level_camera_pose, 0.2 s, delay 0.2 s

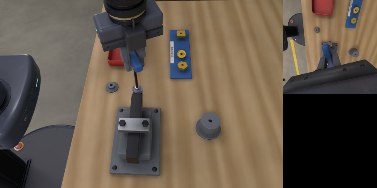R -38 387 351, 1 100 0, 94 -1 33, 17. Base. Camera 559, -5 82 57, 100 6 0
R490597338501600500594499533017 B500500500

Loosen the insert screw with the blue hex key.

R491597338501600500547500588000
